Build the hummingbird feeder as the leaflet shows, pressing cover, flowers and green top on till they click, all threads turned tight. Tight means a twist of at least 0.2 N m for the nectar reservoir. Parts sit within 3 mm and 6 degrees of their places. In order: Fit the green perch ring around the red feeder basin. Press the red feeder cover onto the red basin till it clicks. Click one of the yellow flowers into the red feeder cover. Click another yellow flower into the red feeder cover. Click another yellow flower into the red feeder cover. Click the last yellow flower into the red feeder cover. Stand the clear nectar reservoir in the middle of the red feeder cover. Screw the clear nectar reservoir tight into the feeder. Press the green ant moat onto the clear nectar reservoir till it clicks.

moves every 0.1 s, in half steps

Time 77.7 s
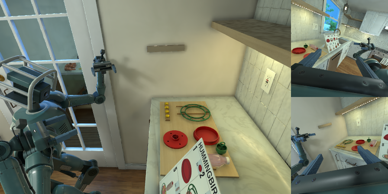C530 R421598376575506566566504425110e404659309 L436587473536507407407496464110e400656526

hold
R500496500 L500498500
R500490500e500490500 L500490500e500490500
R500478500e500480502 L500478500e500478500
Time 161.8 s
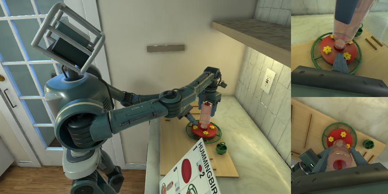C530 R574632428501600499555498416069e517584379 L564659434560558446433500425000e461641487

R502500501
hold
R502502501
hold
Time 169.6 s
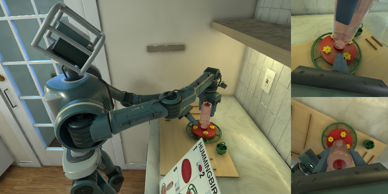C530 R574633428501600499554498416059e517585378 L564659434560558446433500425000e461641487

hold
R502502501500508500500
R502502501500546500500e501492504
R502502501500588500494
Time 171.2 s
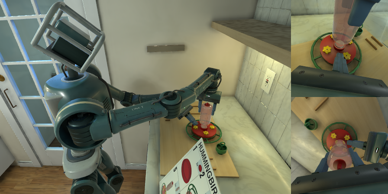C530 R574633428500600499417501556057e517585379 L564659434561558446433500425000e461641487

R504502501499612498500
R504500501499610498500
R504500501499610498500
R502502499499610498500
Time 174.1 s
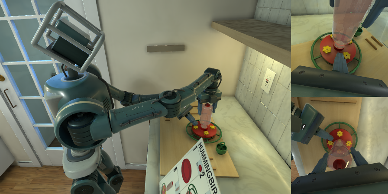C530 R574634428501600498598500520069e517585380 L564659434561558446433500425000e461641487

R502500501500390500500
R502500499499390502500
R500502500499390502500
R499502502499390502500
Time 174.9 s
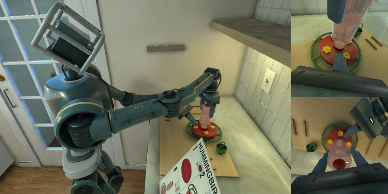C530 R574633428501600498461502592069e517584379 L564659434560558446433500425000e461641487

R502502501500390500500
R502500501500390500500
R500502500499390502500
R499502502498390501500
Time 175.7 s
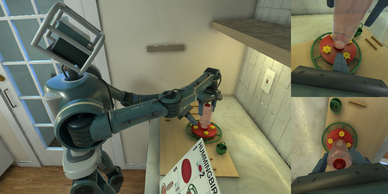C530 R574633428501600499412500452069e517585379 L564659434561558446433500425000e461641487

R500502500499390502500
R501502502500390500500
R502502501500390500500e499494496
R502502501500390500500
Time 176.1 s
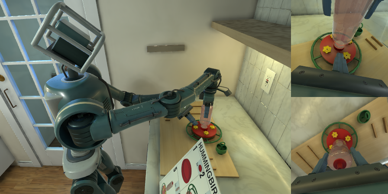C530 R574634428501600499476499403069e517584379 L564659434560558446433500425000e461641487

R502500501500390500500
R500500500499390502500
R500500500499416502500
R502502501500458500500
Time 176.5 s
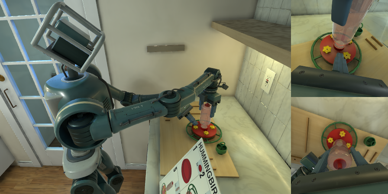C530 R574633428500600498550498413069e517584380 L564659434561558446433500425000e461641487

hold
hold
hold
hold
R500500500500500500484
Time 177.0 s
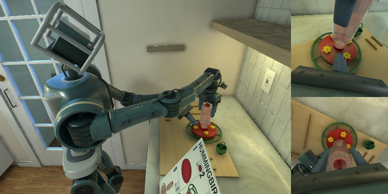C530 R574634428501600499554498416069e517585380 L564659434561558446433500425000e461641487

hold
hold
R502502501
hold
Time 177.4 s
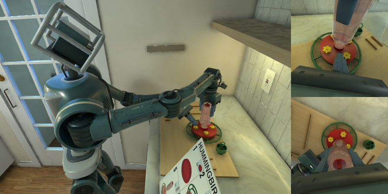C530 R574634428501600499554498416057e517585379 L564659434561558446433500425000e461641487

R502502501500500500494
R502506501
R502514501
R502518501500520500500
R502520501500552500500
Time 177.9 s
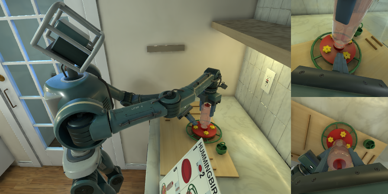C530 R574634428501600499549499413056e517585380 L564659434560558446433500425000e461641487

R502520501500572500500
R502520501500580500500e502504499
R502520501500582500500e503504497
R502520501500582500500e503506497
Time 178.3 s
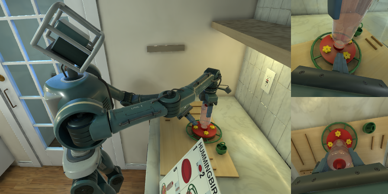C530 R574634428501600499494499400056e517584379 L564659434561558446433500425000e461641487

R502520501500580500500
R502520501500578500500
R502520501500572500500
R502520501500562500500
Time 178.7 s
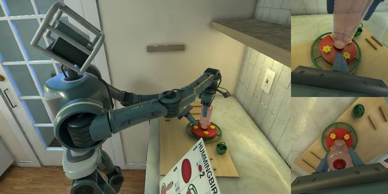C530 R574634428501600499442500419056e517585379 L564659434561558446433500425000e461641487

R504520501500552500500
R504520501500542500500
R504520501500530500500
hold
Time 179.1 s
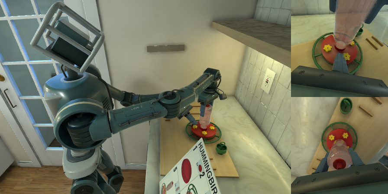C530 R573634428500600499421500438056e517585379 L564659435561558446434500425000e461641487

R506520502501508498500
hold
hold
hold
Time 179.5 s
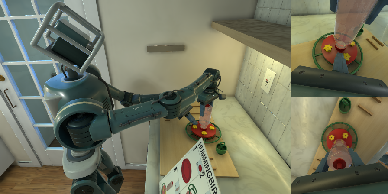C530 R573634428501600499420500440056e517585379 L564659435561559447434501425000e461641487

R508520502500506500512
hold
hold
hold
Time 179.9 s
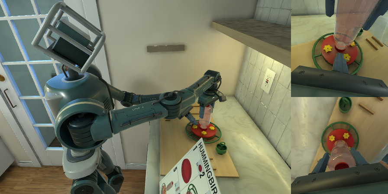C530 R574636428500600499419499441068e517586380 L565659435561558446434500425000e461641487

R501498498501500498500 L496500499
L496478499
R499492504499500498500 L494450513500506500500
R493478511497500497500 L484432537500514500500
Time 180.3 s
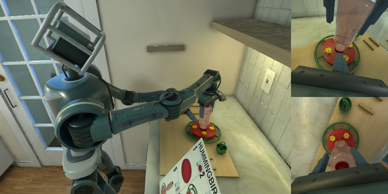C530 R574635428502600498419500441068e517586379 L563652436558559444431500427000e462639489

R479470530489500493500 L476432558500524500500
R463468552479500486500 L471440569500530500500
R457454557476500483500 L471452567498528499500
R470428542483500487500 L478468550498520499500
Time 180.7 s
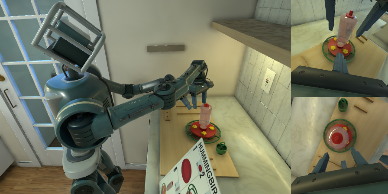C530 R567625438511598484419500441068e513581388 L557640451547559434418500442000e462632500

R487414509488498491500 L486482527500512500500
R504416478489492489500e495450488 L495492509
R515438454488486484500 L500498500500502500500
R521470437484480481500
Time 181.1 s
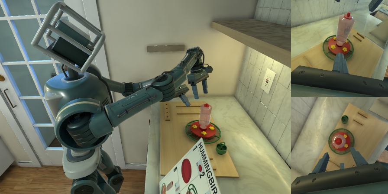C530 R568609433523594477424503435068e512571387 L556638453544559432416500445000e462630502

R523496430483478479500
R522508429481478478500
R521510431481478478500
R521510431481478478500e511488422
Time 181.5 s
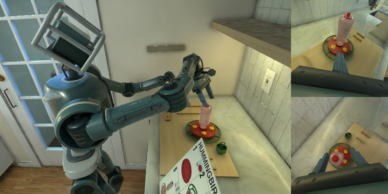C530 R573611417543585469437504423068e518570368 L556638453544559432416500445000e462630502

R521508431481480478500e506490425
R521508431481480478500e503494428
R522514434481478478500
R522518434482478476500
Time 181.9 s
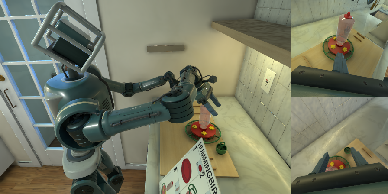C530 R578613402562571467451502413068e519568352 L556638453544559432416500445000e462631502

R518540441485482479500
R515570454489486487500
R509592474492492492500
R503602488
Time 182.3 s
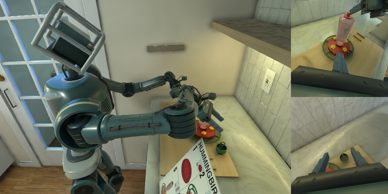C530 R580629394572562467459499409068e520575342 L556638453544559432416500445000e462630502

R501590498
R501568498e505530512
R500540500e502516507
R500516500e501504504
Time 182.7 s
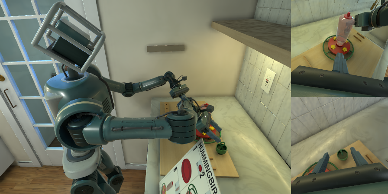C530 R581642393572561467459499409068e521582344 L556638453544559432416500445000e462630502

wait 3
R500500500
hold
hold
R510520492503500505500 L500500500500500500540
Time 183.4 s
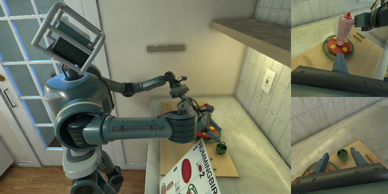C530 R581642393572562467459499409068e521582344 L556638453544559432416500445000e462630502

R523544485504500507500 L500500500500500500540
R528570483504500509500 L500502500500500500540
R525580484504500509500 L500502500500500500540
R515564490 L500500500500500500540
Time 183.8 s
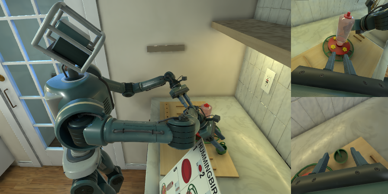C530 R586655390567567469459499409068e521589344 L556639453544559432416500445030e462631502

R505536497 L500500500500500500536
R500516500
L500500500
hold
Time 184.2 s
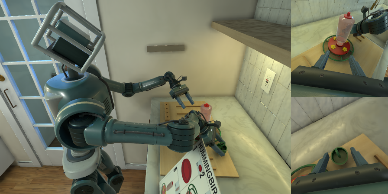C530 R587660389567567469459499409068e521592344 L556639453544559432416500445066e462631502

hold
hold
R500498500500500500468
hold
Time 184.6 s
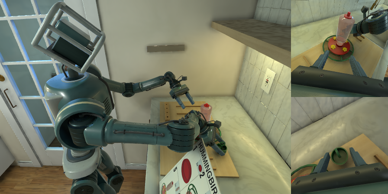C530 R587660389567567469459499409059e521592344 L556638453544559432416500445066e462631502

hold
hold
hold
hold
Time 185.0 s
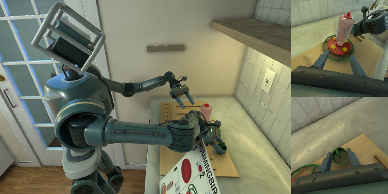C530 R587660389567567469459499409046e521592344 L556638453544559432416500445066e462631502

R500492500
R499478502
R499454502
R499426502
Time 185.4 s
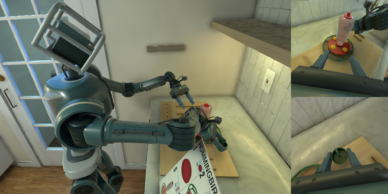C530 R586653390567567469459499409046e521589343 L556638453544559432416500445066e462631502

R502406507500496500500e496446484
R504398516500490500500e495442488
R503398528500486500500
R501404542500484500500
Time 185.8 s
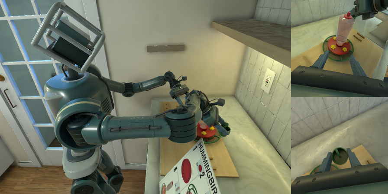C530 R587631394569568475466499406046e520578341 L556638453544559432416500445066e462630502

R499412558500484500500
R493418571500486500500
R489426578498486499500
R488430582498486499500
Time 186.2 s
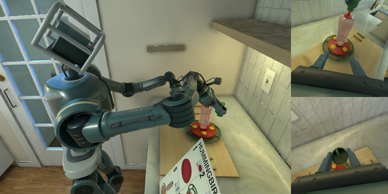C530 R585613410571568482477498403046e519570348 L556639453544559432416500445066e462630502

R487434584500488500500e492466560
R485438585500488500500
R487464569500488500500
R494508538
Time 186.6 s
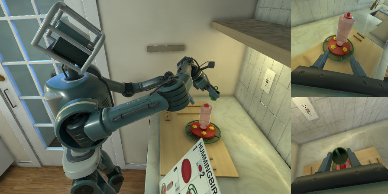C530 R582603426572568488485498401046e518565361 L556638453544559432416500445066e462631502

R501528511
R502518501
hold
hold
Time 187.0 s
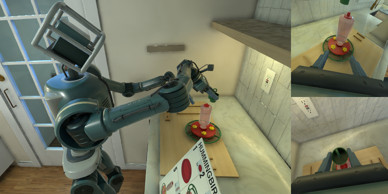C530 R582607427573568488486498401046e518567362 L556638453544559432416500445066e462631502

hold
hold
R496502501
R491502502
R485502500
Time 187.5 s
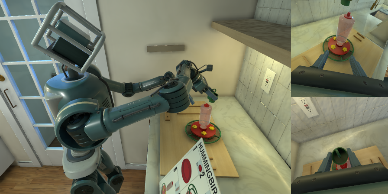C530 R581607427573568488485498401046e518567362 L556638453544559432416500445066e462631502

R479502500
R477502500
R479502500
R485502502
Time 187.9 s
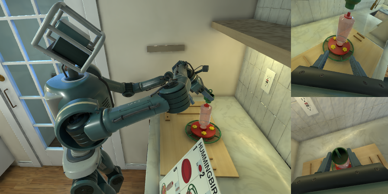C530 R577608427573568488486499401047e518566361 L556638453544559432416500445066e462631502

R489504501
R494506500
R498508499
R500508500
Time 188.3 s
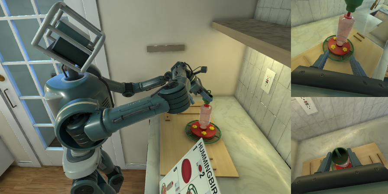C530 R576609427573568488485498401048e518566360 L556638453544559432416500445066e462631502

R500508500
R500508500
R501508498
R501508498
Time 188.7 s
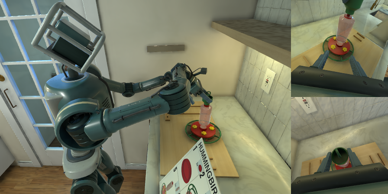C530 R576611427573568488486499401048e519567360 L556638453544559432416500445066e462631502

R500508500
R500506500
hold
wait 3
R500506500
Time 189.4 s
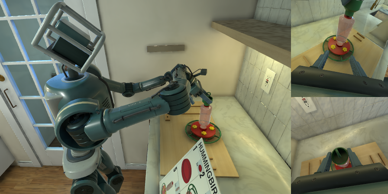C530 R576612427573568488486498401048e519568360 L556638453544559432416500445066e462631502

R500514500
R500518500501500502500
R500524500501500504500
R501534498500500506500
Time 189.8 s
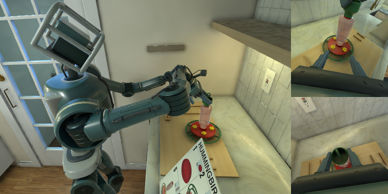C530 R576613427573568489485499401048e519569360 L556638453544559432416500445066e462630502

R501542498499500510500
R502552499
R501558498501500513500
R501560498
